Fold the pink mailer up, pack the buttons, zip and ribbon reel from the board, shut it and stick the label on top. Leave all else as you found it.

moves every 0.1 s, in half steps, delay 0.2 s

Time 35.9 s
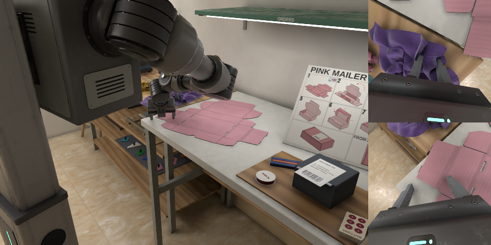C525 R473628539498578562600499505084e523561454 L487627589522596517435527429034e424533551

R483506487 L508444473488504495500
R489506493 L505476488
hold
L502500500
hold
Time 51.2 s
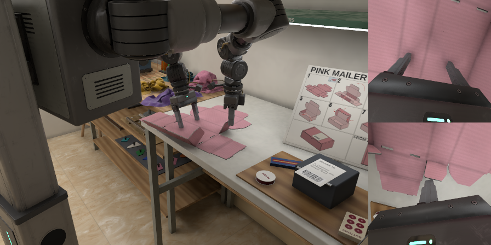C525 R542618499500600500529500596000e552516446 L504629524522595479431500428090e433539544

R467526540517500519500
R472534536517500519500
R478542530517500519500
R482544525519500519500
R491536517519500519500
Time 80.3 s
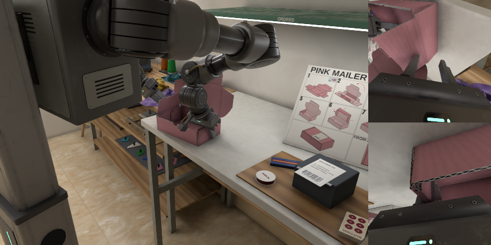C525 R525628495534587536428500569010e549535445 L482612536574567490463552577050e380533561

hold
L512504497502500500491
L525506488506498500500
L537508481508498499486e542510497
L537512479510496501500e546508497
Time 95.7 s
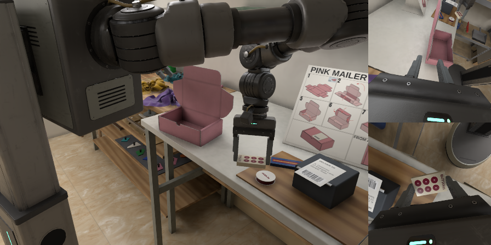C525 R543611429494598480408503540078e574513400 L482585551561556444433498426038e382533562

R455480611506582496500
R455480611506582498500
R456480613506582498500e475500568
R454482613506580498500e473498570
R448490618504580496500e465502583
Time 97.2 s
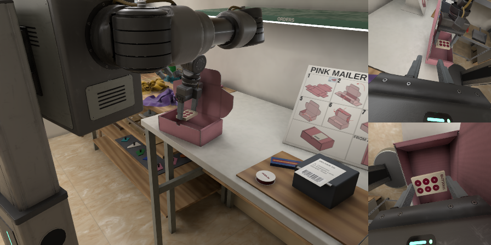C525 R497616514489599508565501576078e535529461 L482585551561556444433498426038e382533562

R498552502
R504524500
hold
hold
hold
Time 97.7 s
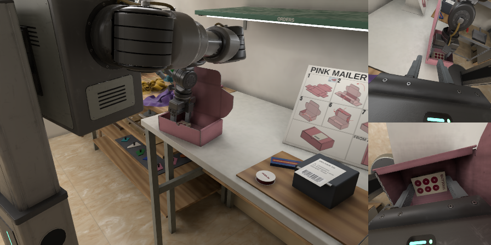C525 R494629517490599509566500575078e531537462 L482585551561556444433498426038e382533562

hold
R500502498500500500510
R500502498500500500507
hold
hold
R510472493
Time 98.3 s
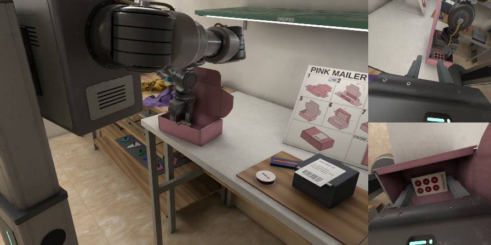C525 R494629516490599509566500575088e531537462 L482585551561556444433498426038e382533562

R525424480
R549398459
R574406435498498498500
R595434415496494494496e584436432
R608458407493492492500e577432427 Le500502500
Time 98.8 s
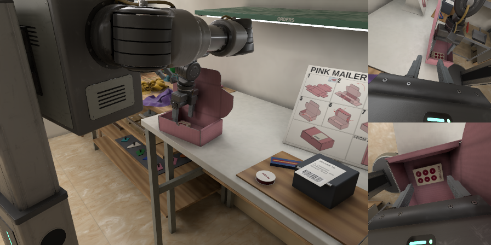C525 R500615511490599510566499575085e542527455 L482585551561556444433498426038e382533562

R614474402491492491500e575444419
R616480400491492491497e568458413
R614484400493490488500e558454414
R616484400493490486497e548448417
R616486400489488485500e541454419
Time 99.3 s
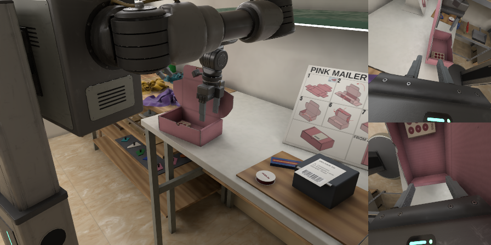C525 R524607491496600505561499579078e557516440 L482585551561556444433498426038e382533562

R616490400487484481496e533468426
R616494400484480477500e527478432
R617498398482478473496e522482440
R616510400482478471500
R612528404484480473496
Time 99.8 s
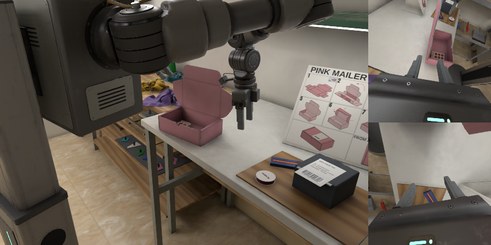C525 R556604464513599496549498587067e569506417 L482585551561556444433498426038e382533562

R597550417487484479500
R574566437491488485496
R547558461
R523534482498498496496
R506510496
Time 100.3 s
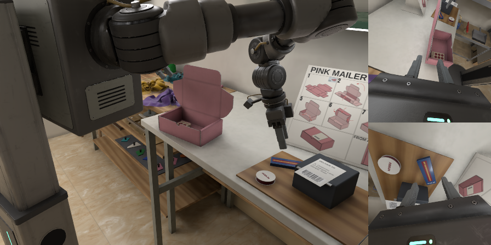C525 R579614444531594488536500593059e573513406 L482585551561556444433498426038e382533562

hold
hold
R500500500
hold
R502506500500500500497
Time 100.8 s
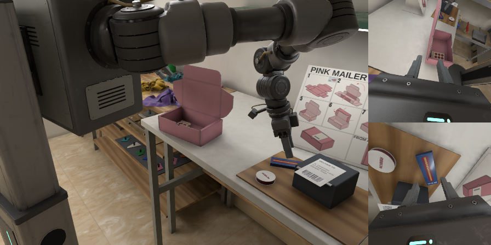C525 R581616443532594488535500593055e573514406 L482585551561556444433498426038e382533562

R504530502500498500497
R506554502
R504556500e502548500
R502542500
R500522500
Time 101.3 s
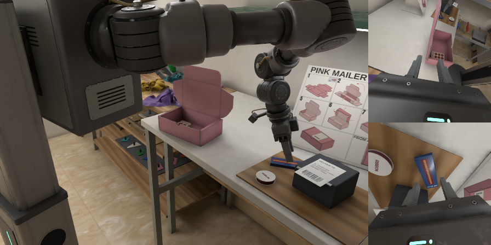C525 R582623443532594488535501594052e573520407 L482585551561556444433498426038e382533562

R500508500
hold
R500500500502498500496
hold
R500498500500500500500
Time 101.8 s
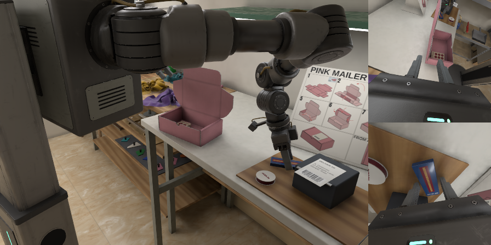C525 R582628443532594488535500594052e573523407 L482585551561556444433498426038e382533562

R500498500500500500496
hold
R500500500500500500496
hold
R500500498500500500496
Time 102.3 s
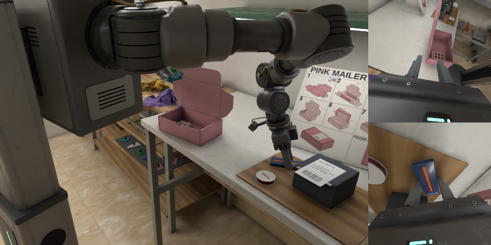C525 R582627443532594489534500594044e573523406 L482585551561556444433498426038e382533562

hold
R500500500500500500496
R500500500
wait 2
R500486500
R498468500
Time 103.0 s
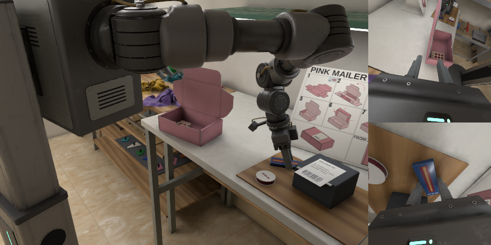C525 R582627443532594489534500594039e573523406 L482585551561556444433498426038e382533562

R493428509500496500500
R479400517500490500500
R457396539500474498500
R432418561498458498500e481432549
R415450578498442500500e471440574
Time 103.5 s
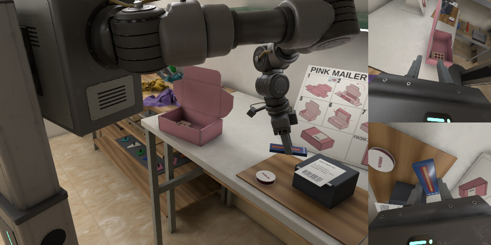C525 R578610446533594492526499596039e573512405 L482585551561556444433498426038e382533562

R405476585498434500500e471458574
R401494585500428502500e471484570
R402498587500428502500
R400500587500430500500
R398502587500436500500
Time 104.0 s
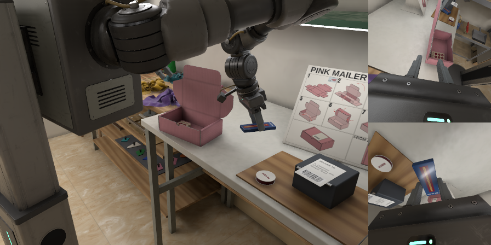C525 R555603467533594510471500596039e565503423 L482585551561556444433498426038e382533562

R396504589500448500500
R398508591500460502500e444508586
R398510591502466502500e436508587
R402516587502470500500e435520581
R420542570502476500500e448550564
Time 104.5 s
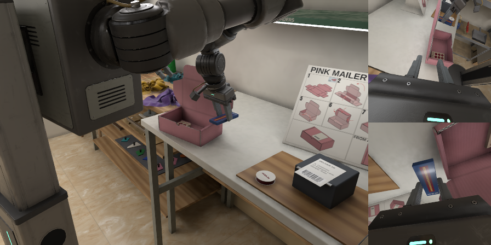C525 R532605487527594521436501577039e556505440 L482585551561556444433498426038e382533562

R443574550500484500500e463576545
R470594526500490502500e480584525
R491594509
R502574498502500500500
R502548498
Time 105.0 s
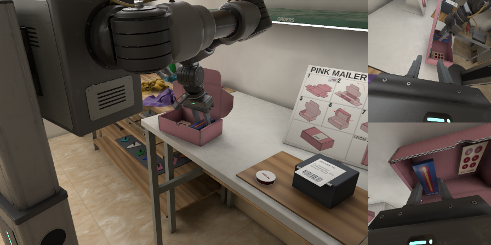C525 R517622500522594525424500565039e544522455 L482585551561556444433498426038e382534562

R500524498
hold
hold
hold
R502502500500500500510
R502502500500500500508
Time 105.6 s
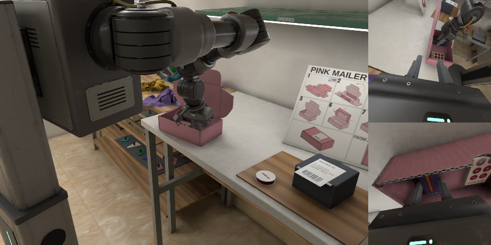C525 R517628500523594526425500566039e543527455 L482585551561556444433498426038e382533562

hold
hold
R500470498
R500418498
R507382483500504500500e515404487
R521386456498510502500e528402468
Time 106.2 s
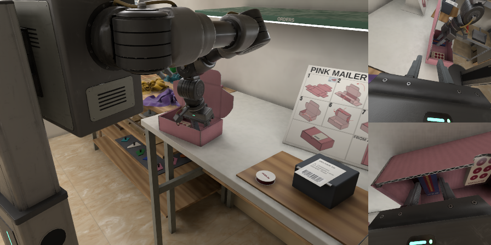C525 R517627500523594526425500566047e543526455 L482585551561556444433498426038e382534562

R541416425498516502504
R559458396498522504500
R570482379498528506506 L517500489
R571494371496534506500 L538506467
R571496369496542506505e561486400 L557510448498498502500
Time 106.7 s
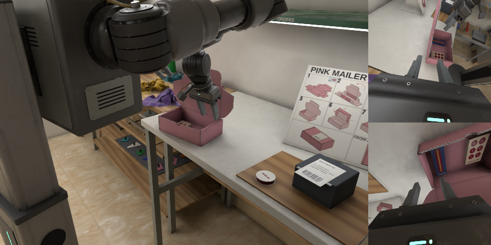C525 R526604484524594523433499574053e556507440 L482585551561556444433498426038e383533562

R569496371497552508500e555486394 L562512442
R569500369495564510505e552492384 L562514444498498500497
R569500369495572512500e544496377 L562514444500498500497
R568514373495572512505 L557512450
R564534379495566510500 L545508459
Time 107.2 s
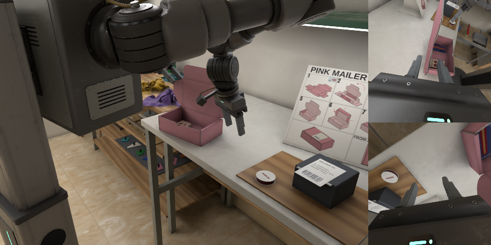C525 R542604455524596512465497593063e568505418 L495587540561556444434497425038e391537561

R557554396497554508500 L528504474498500500496
R543564421496538506500 L513502489
R527556448498522502500 L502500500500500500496
R512532475498510500500 L498500502
R503510492 L498500500500500500496
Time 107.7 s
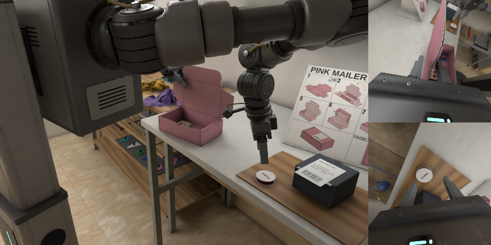C525 R557614427517598497517500599068e575514387 L505589532561556444434496425028e400541559

hold
L500500500500500500496
hold
L500500500500500500496
hold
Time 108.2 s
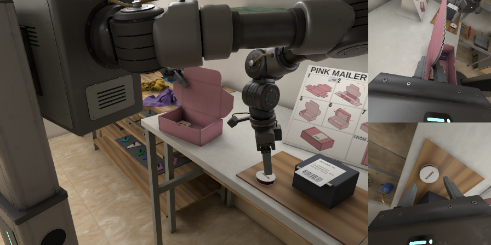C525 R558617425517598496519500598068e575516386 L504589532561556444434497425019e400541559

L500500500500500500496
L498498498
L498498498500500500497
hold
L498500500500500500497
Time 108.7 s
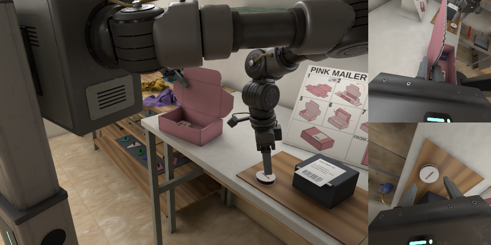C525 R558617425518598496519500598068e575515386 L504589532561556444434497425007e400541559

hold
hold
R500530500
R500556502e502550502
R500562500
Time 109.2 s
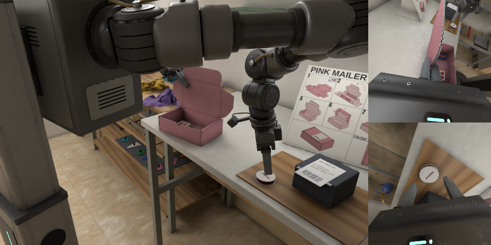C525 R558617425518598496519500598068e575515386 L504589532561556444434497425003e399541559

R502542498
R500522498502500500500
hold
R500500500
R500500500500500500496
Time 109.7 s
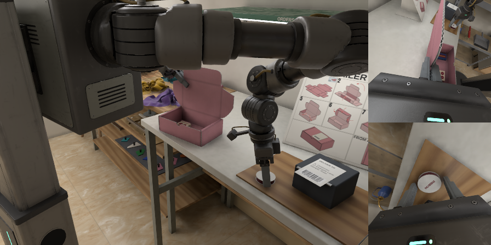C525 R558628425517598497519500598068e575525386 L504589532561556444434497425002e399540559

hold
hold
R500498500500500500496
hold
R500500500500500500496
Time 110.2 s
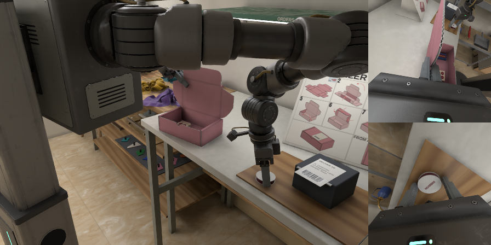C525 R558628425517598497519500598064e575525386 L504589532561556444434497425002e399540559

hold
R500500500500500500496
hold
R500500500500500500496
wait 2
R500486500
R498466502
R493426511
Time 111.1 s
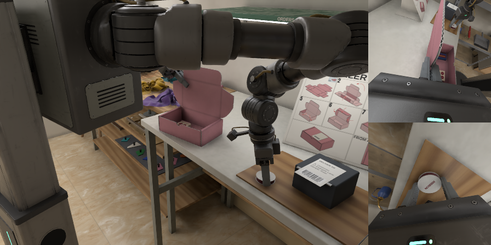C525 R558628425517598497519500598055e575524386 L504589532561556444434497425002e399540559

R482396527
R466394556500504500500e492420567
R447416582498506500500e482414613
R433450605498508500500e466434651
R426476615498508500500e456462655
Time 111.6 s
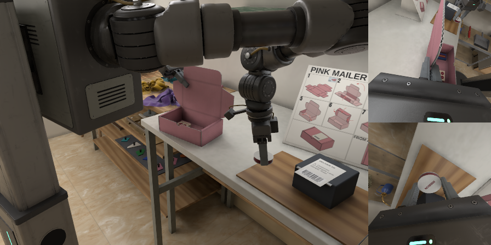C525 R554608432517598497521499598055e574509397 L504589531561556444434497425002e399541559

R424494619500508500500e448488648
R424500617500508500500e443500634
R424506619502508502500e425488631
R424510621502506502500e416486624
R426514621502504500500
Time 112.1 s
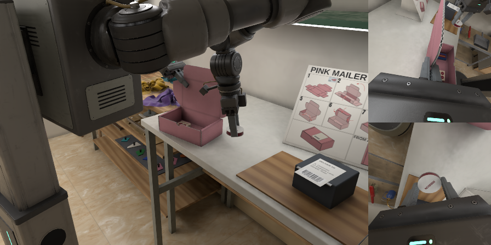C525 R535604460517598495528500596055e560503433 L504589532561556444434497425002e399541559

R426516619500504500500
R428518619
R428522617502502500500
R429536609502502500500
R434554597502502500500e402554569
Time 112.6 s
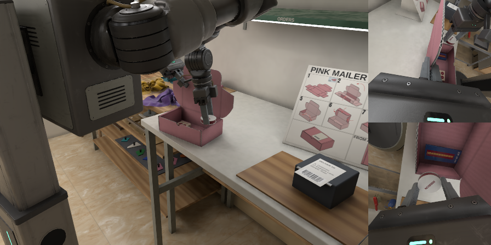C525 R519607487517598494531501595055e542506455 L504589532561556444434497425002e399541559

R456578563e431568547
R478590530e461580523
R496578506e484564507
R504552498
R504524498
